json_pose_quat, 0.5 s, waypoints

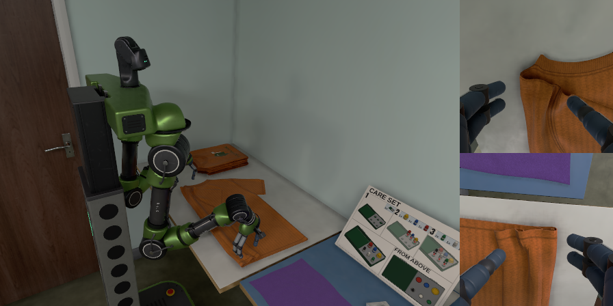R 336 -328 78, -2 0 -100, -98 -17 2, 72, tips 0 -45 145, 12 44 147, -12 44 147. L 340 302 79, -1 1 -100, 97 -25 -1, 73, tips 0 45 146, 12 -44 146, -12 -45 147. Base. Camera -210 -1059 919, 48 77 -42, 86 -52 3
{"right": {"position": [0.336, -0.328, 0.078], "rotation": [0.007, 0.766, -0.642, -0.007], "gripper": 0.072, "thumb": [0.000, -0.045, 0.145], "index": [0.012, 0.044, 0.147], "middle": [-0.012, 0.044, 0.147]}, "left": {"position": [0.340, 0.302, 0.079], "rotation": [0.006, -0.790, -0.613, 0.004], "gripper": 0.073, "thumb": [0.000, 0.045, 0.146], "index": [0.012, -0.044, 0.146], "middle": [-0.012, -0.045, 0.147]}, "base": [0.000, 0.000, 0.000]}

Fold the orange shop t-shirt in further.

{"right": {"position": [0.350, -0.328, 0.089], "rotation": [0.001, 0.766, -0.643, 0.001], "gripper": 0.073, "thumb": [0.000, -0.046, 0.146], "middle": [-0.012, 0.045, 0.147]}, "left": {"position": [0.352, 0.302, 0.089], "rotation": [-0.001, -0.790, -0.614, -0.001], "thumb": [0.000, 0.046, 0.146], "index": [0.012, -0.045, 0.147]}}
